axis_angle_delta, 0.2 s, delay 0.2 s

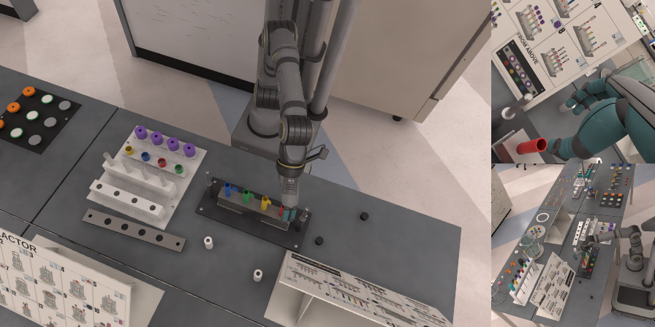R 465 187 178, -3 -3 -100, 96 27 -4, 45, tips 13 10 104, 20 68 105, 5 68 106. Base. Camera 830 205 990, -47 -17 -86, -38 93 2

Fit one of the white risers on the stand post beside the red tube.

position: 8.7 -2.1 -4.2; rotation: 0.22 -0.35 -0.91 3.3; gripper: 4.5; thumb: 0.0 0.1 0.0; middle: 0.0 0.0 0.0
base: 0.0 0.0 0.0
